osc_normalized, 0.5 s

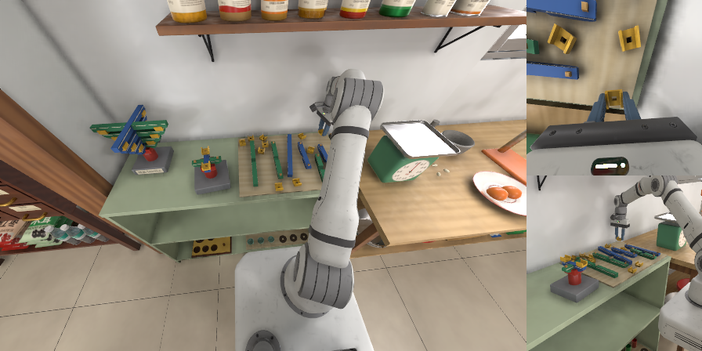R 695 -238 50, 1 0 -100, 97 23 1, 29. Base. Camera -1 141 610, 62 -7 -78, -11 -99 0

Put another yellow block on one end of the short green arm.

[-0.208, 0.510, 0.355, 0.010, -0.001, -0.023, 0.99, 0.000, 0.000, 0.000]
